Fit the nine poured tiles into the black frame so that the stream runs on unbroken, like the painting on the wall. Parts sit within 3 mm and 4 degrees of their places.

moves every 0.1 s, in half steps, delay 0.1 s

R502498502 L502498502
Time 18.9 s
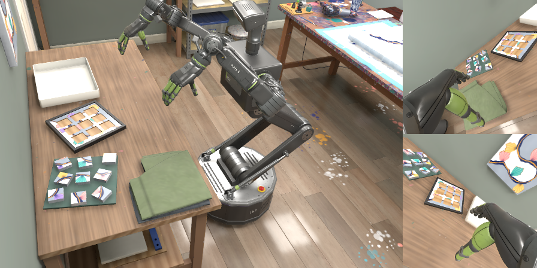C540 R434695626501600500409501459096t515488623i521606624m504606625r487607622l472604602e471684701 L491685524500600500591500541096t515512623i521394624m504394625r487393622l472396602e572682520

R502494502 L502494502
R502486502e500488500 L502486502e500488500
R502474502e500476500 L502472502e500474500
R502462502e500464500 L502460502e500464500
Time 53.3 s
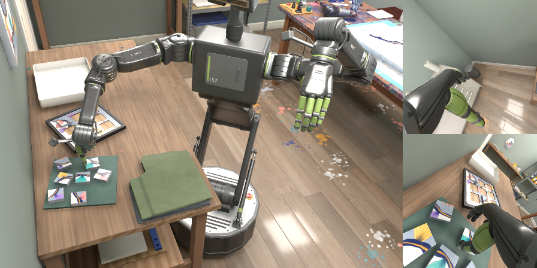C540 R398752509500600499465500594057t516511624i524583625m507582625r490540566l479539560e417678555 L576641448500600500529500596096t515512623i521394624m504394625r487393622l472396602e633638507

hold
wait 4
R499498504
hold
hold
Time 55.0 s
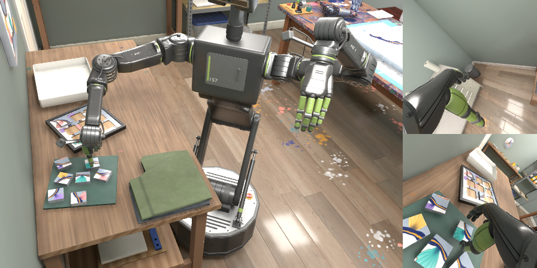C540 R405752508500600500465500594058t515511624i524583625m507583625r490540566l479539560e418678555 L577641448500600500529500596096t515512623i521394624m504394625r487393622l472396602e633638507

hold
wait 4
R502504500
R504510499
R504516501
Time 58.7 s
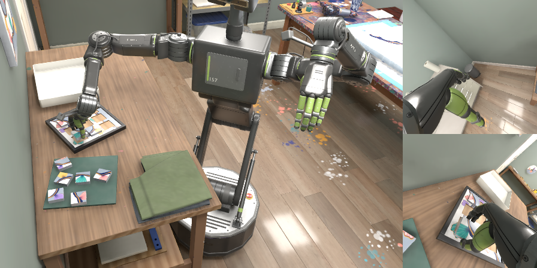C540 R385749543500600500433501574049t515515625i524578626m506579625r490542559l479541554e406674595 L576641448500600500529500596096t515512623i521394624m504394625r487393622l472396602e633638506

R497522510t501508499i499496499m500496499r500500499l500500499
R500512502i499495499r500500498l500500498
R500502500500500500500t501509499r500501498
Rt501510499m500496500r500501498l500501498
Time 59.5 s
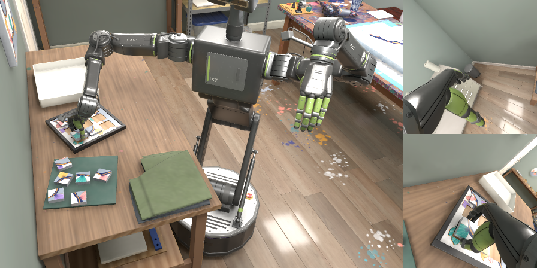C540 R383754546500600500431500573048t515515624i523578625m507579626r490543557l478542551e406675598 L576641448500600500529500596096t515512623i521394624m504394625r487393622l472396602e633638506

hold
Rt500508499
Ri500496500r499500500
hold
R504498503r500499501l500500501
R504504503496498499500
R504512501492496501500t501507499m500497499
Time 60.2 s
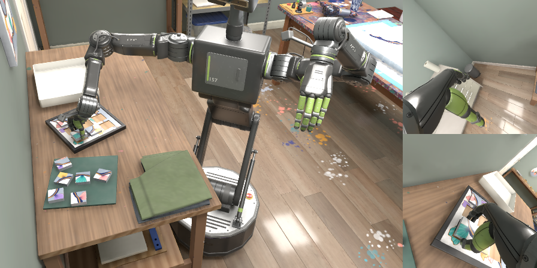C540 R383754546500600500431500573049t515515624i524579626m507579626r490543557l478542551e406675598 L576641448500600500529500596096t515512623i521394624m504394625r487393622l472396602e633638506

R502512500
R502506502l501499500
R501502504t501508499m500496499
R503500507t500509499i500495499
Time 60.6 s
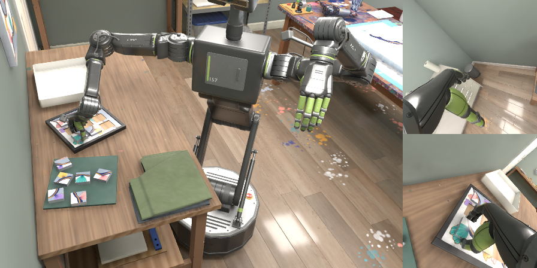C540 R383756546500600496430503571049t515515624i524578626m507579625r490542558l478541552e406676599 L576641448500600500529500596096t515512623i521394624m504394625r487393622l472396602e633638506

R501498504504500501500r500501499l500501499
R502498500508500499500
R502502498508500499500
R500504498506500501500
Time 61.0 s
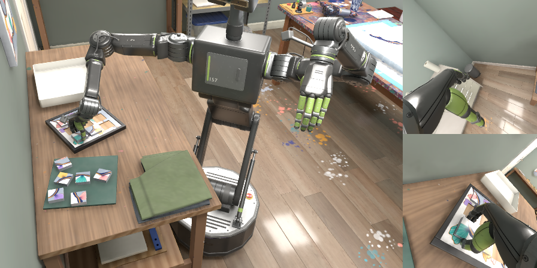C540 R383757547500600499430501571048t515515624i524578625m507578625r490543557l478542551e406676598 L576641448500600500529500596096t515512623i521394624m504394625r487393622l472396602e633638506

R502502500504500501500
R502498500
hold
hold
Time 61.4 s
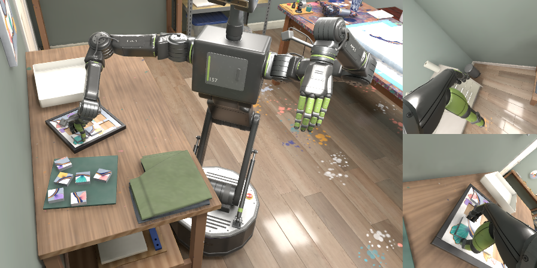C540 R383757547500600502430499571048t515515624i524578625m507579625r490543557l478542551e406676596 L576641448500600500529500596096t515512623i521394624m504394625r487393622l472396602e633638506

Rt500505500i500498500m500498500
Rt501500500i500500501m500499500
Rt500498500i500502500m500502500
Rt500496500i500503500m500504500
Rt500497500
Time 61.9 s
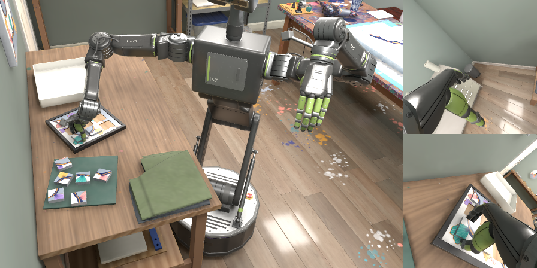C540 R383757547500600502430499571052t515514624i524580626m507580625r490543557l478542551e406676596 L576641448500600500529500596096t515512623i521394624m504394625r487393622l472396602e633638506

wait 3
Rt500499500
hold
hold
R502496502t500499500
R502494502
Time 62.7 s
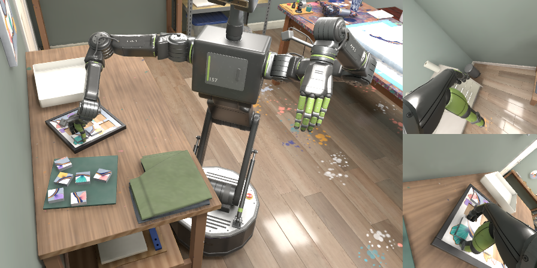C540 R383757546500600502430499571056t515511624i524582625m507583625r490543557l478542551e406676596 L576641448500600500529500596096t515512623i521394624m504394625r487393622l472396602e633638506

R502490502r500499502l500499501
R502484500i500501500r500500503l501498503
R502478500r500498505l501497504
R502472500r500500504l501499505
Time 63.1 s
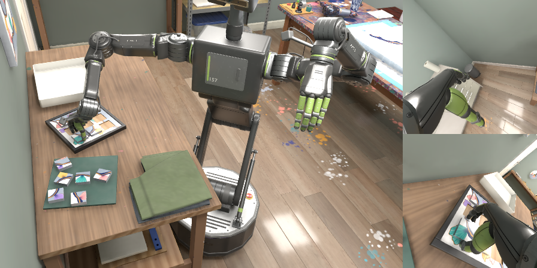C540 R383755546500600502430499571057t515511624i524582625m507583625r490543559l478540553e406676596 L576641448500600500529500596096t515512623i521394624m504394625r487393622l472396602e633638506

R500466498m499500500r500497504
R501466480500492500500r500498503l500500503
R501472450500478500500r500499503e498488469
R502482419500468500500l500500502e500488445
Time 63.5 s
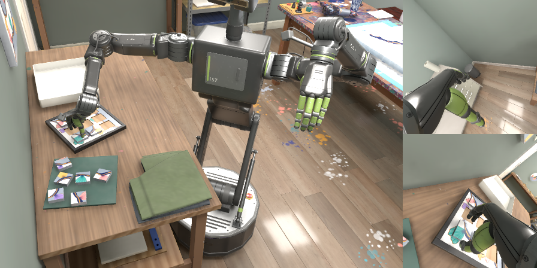C540 R383749543500600502427499568057t515511624i524583625m506583625r490540564l479539558e406675597 L576641449500600500529500596096t515512623i521394624m504394625r487393622l472396602e633638506

R502490399498462500500e508490432
R504496387498456500500
R502496377498450500500
R502500371498448500500
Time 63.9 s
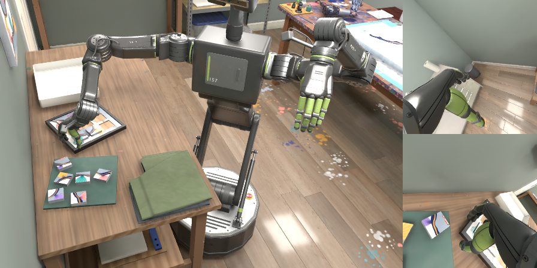C540 R383748521500600501410500543057t515511624i524583625m506583625r490540566l479539560e407673583 L576641448500600500529500596096t515512623i521394624m504394625r487393622l472396602e633638506

R503500367498446500500
R502500373498448500500
R501498379498452500500
R502500387496456501500
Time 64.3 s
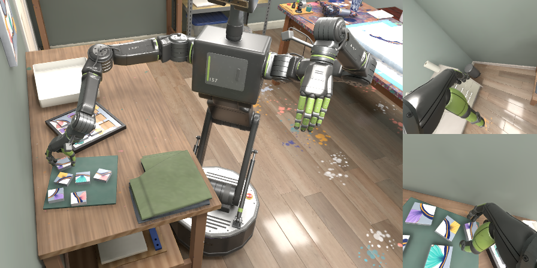C540 R383748492501600501400501506057t515511624i524583625m506583625r490540566l479539560e412674566 L576641448500600500529500596096t515512623i521394624m504394625r487393622l472396602e633638507

R502500403496460501500
R502504419498466502500
R500508433498472500500
R501514454498480500500
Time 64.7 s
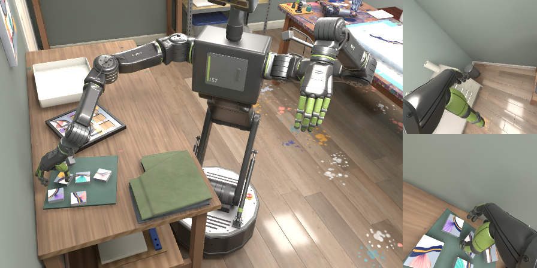C540 R383749472501600501402501478057t515511624i524583625m506583625r490540566l479539560e420677552 L576641448500600500529500596096t515512623i521394624m504394625r487393622l472396602e633638507

R500518472498488502500
R502514488
R500506498498498500500
hold
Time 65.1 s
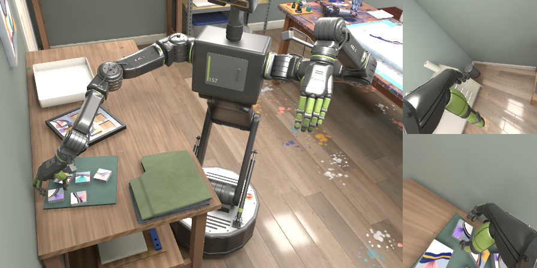C540 R383752466501600500405501470057t515511624i524583625m506583625r490540566l479539560e424681546 L576641448500600500529500596096t515512623i521394624m504394625r487393622l472396602e633638507

hold
hold
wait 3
R502504502
R502512502
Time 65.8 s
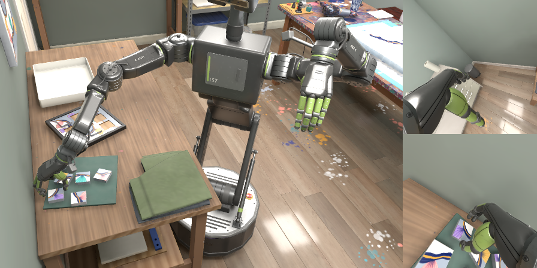C540 R383753466501600500405501470057t515511624i524583625m506583625r490540566l479539560e424681546 L577641448500600500529500596096t515512623i521394624m504394625r487393622l472396602e633638507

R502518502
R502518502
R502516502
R502510502
